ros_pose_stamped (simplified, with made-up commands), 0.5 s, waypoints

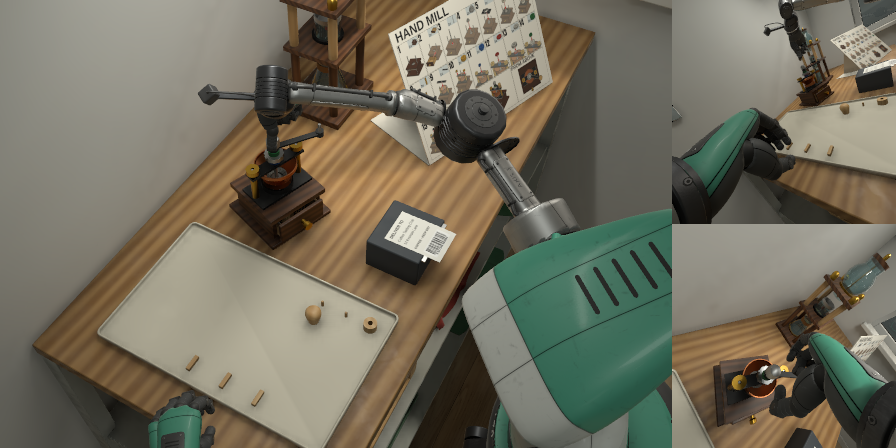R 612 -421 1081, 2 0 -100, 25 -97 1, 25, tips 16 19 106, 16 75 107, 6 44 74, -10 40 66, -21 39 60. L 565 85 968, 1 -55 -83, -41 76 -51, 16, tips 15 -32 124, 21 -62 125, 4 -62 125, -13 -63 122, -28 -65 109. Base. Camera 256 473 2004, 16 -61 -78, -97 -25 -1
right_pose: {position: {x: 0.6124, y: -0.4210, z: 1.0807}, orientation: {x: 0.992, y: 0.124, z: 0.007, w: 0.003}}
right_gripper: {position: 0.0251}
right_thumb: {thumb_x: 0.0161, thumb_y: 0.0190, thumb_z: 0.1063}
right_index: {index_x: 0.0163, index_y: 0.0747, index_z: 0.1073}
right_middle: {middle_x: 0.0064, middle_y: 0.0435, middle_z: 0.0743}
right_ring: {ring_x: -0.0098, ring_y: 0.0399, ring_z: 0.0658}
right_little: {little_x: -0.0214, little_y: 0.0389, little_z: 0.0598}
left_pose: {position: {x: 0.5646, y: 0.0852, z: 0.9676}, orientation: {x: 0.200, y: -0.936, z: 0.283, w: 0.057}}
left_gripper: {position: 0.0156}
left_thumb: {thumb_x: 0.0153, thumb_y: -0.0316, thumb_z: 0.1243}
left_index: {index_x: 0.0210, index_y: -0.0623, index_z: 0.1250}
left_middle: {middle_x: 0.0038, middle_y: -0.0621, middle_z: 0.1253}
left_ring: {ring_x: -0.0126, ring_y: -0.0626, ring_z: 0.1216}
left_little: {little_x: -0.0278, little_y: -0.0650, little_z: 0.1092}
base: {forward: 0.0000, left: 0.0000, turn_left: 0.000}

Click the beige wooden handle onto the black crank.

right_pose: {position: {x: 0.5549, y: -0.3198, z: 1.0435}, orientation: {x: 0.907, y: 0.420, z: -0.004, w: 0.003}}
right_gripper: {position: 0.0256}
right_thumb: {thumb_x: 0.0159, thumb_y: 0.0183, thumb_z: 0.1063}
right_index: {index_x: 0.0158, index_y: 0.0752, index_z: 0.1071}
right_middle: {middle_x: 0.0064, middle_y: 0.0437, middle_z: 0.0738}
right_ring: {ring_x: -0.0098, ring_y: 0.0399, ring_z: 0.0657}
right_little: {little_x: -0.0213, little_y: 0.0388, little_z: 0.0599}
left_pose: {position: {x: 0.5643, y: 0.0851, z: 0.9676}, orientation: {x: 0.200, y: -0.936, z: 0.283, w: 0.057}}
left_gripper: {position: 0.0157}
left_thumb: {thumb_x: 0.0154, thumb_y: -0.0314, thumb_z: 0.1243}
left_index: {index_x: 0.0210, index_y: -0.0624, index_z: 0.1248}
left_middle: {middle_x: 0.0039, middle_y: -0.0626, middle_z: 0.1250}
left_ring: {ring_x: -0.0126, ring_y: -0.0631, ring_z: 0.1217}
left_little: {little_x: -0.0278, little_y: -0.0642, little_z: 0.1092}
